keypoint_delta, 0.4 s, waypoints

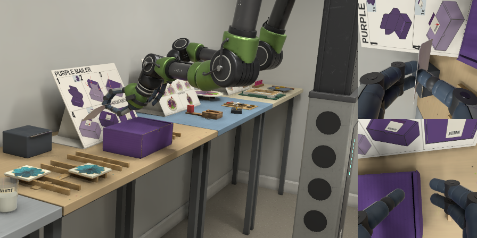R -93 337 1844, -40 91 10, 40 7 91, 33, tips 0 -26 145, 12 25 146, -12 25 147. L -220 319 1622, -83 38 41, 34 93 -17, 0, tips 0 6 144, 12 -6 146, -12 -7 146. Base. Camera 491, 1 21 98, 100 -6 0

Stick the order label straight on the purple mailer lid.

R500500501502501503498500495t500500500i500500501m500500500 L621499587501504498498496500t500491496i500509496m500509496 B500500500
